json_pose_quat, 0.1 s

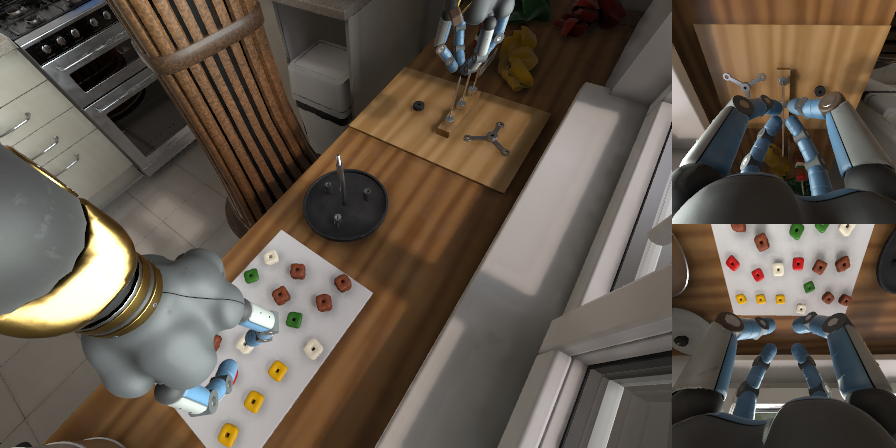R 735 -383 254, 0 0 -100, 56 83 0, 41, tips 0 -30 179, 30 0 179, 0 30 179, -30 0 179. L 570 319 203, 0 0 -100, -55 -84 0, 18, tips 0 21 177, 17 0 177, 0 -17 177, -17 0 177. Camera 904 -294 637, -44 26 -86, 66 74 -11
{"right": {"position": [0.735, -0.383, 0.254], "rotation": [0.001, -0.292, -0.956, 0.001], "gripper": 0.041, "thumb": [0.000, -0.030, 0.179], "index": [0.030, 0.000, 0.179], "middle": [0.000, 0.030, 0.179], "ring": [-0.030, 0.000, 0.179]}, "left": {"position": [0.570, 0.319, 0.203], "rotation": [0.001, 0.958, -0.287, 0.002], "gripper": 0.018, "thumb": [0.000, 0.021, 0.177], "index": [0.017, 0.000, 0.177], "middle": [0.000, -0.017, 0.177], "ring": [-0.017, 0.000, 0.177]}}

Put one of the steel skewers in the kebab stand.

{"right": {"position": [0.735, -0.384, 0.243], "index": [0.031, 0.000, 0.179], "middle": [0.000, 0.031, 0.179], "ring": [-0.031, 0.000, 0.179]}, "left": {"rotation": [0.002, 0.958, -0.287, 0.002], "gripper": 0.024, "thumb": [0.000, 0.022, 0.178], "index": [0.022, 0.000, 0.179], "middle": [0.000, -0.022, 0.179], "ring": [-0.022, 0.000, 0.179]}}
